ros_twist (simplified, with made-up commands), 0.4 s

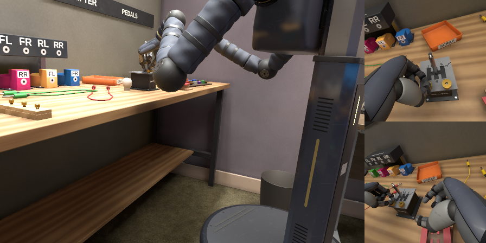R 561 39 895, -33 75 -57, 91 41 1, 17, tips 15 25 125, 15 69 125, 6 44 74, -10 40 66, -21 39 60. L 520 205 842, 23 -26 -94, -75 -66 0, 0, tips 19 -49 116, 15 -66 126, 7 -43 70, -10 -41 62, -21 -39 56. Base. Camera -368 846 882, 71 -67 -22, -67 -74 7

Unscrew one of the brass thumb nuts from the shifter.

right_twist: {linear: {x: 0.000, y: 0.000, z: 0.000}, angular: {x: 0.00, y: 0.00, z: 0.00}}
right_gripper: {position: 0.017}
right_thumb: {thumb_x: 0.000, thumb_y: 0.000, thumb_z: 0.000}
right_index: {index_x: 0.000, index_y: 0.000, index_z: 0.000}
right_middle: {middle_x: 0.000, middle_y: 0.000, middle_z: 0.000}
right_ring: {ring_x: 0.000, ring_y: 0.000, ring_z: 0.000}
right_little: {little_x: 0.000, little_y: 0.000, little_z: 0.000}
left_twist: {linear: {x: 0.000, y: 0.000, z: 0.000}, angular: {x: 0.00, y: 0.00, z: 0.00}}
left_gripper: {position: 0.000}
left_thumb: {thumb_x: -0.001, thumb_y: 0.012, thumb_z: 0.004}
left_index: {index_x: -0.001, index_y: -0.008, index_z: -0.002}
left_middle: {middle_x: 0.000, middle_y: 0.000, middle_z: 0.000}
left_ring: {ring_x: 0.000, ring_y: 0.002, ring_z: 0.001}
left_little: {little_x: 0.000, little_y: 0.000, little_z: 0.000}
cmd_vel: {linear: {x: 0.000, y: 0.000}, angular: {z: 0.000}}
